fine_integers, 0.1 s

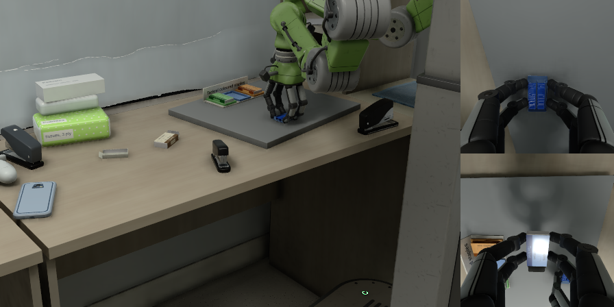R 451 -134 90, 0 0 -100, -100 0 0, 32, tips 18 -22 146, 18 25 146, -18 23 146, -18 -24 146. L 364 6 32, 0 0 -100, 99 -14 0, 28, tips 18 22 146, 18 -22 146, -18 -22 146, -18 22 146. Base. Camera -645 1334 625, 62 -68 -39, -74 -67 1
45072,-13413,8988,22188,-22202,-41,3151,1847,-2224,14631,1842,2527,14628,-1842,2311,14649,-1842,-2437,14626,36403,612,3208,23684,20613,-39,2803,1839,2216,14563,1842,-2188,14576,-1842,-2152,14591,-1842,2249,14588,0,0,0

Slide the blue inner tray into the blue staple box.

45089,-13408,8980,22188,-22201,-40,1652,1847,-1329,14357,1842,1245,14287,-1842,925,14273,-1842,-1155,14251,36349,620,3356,23692,20611,-22,1304,1839,1575,14354,1842,-1096,14243,-1842,-1060,14269,-1842,1125,14263,-4,4,0
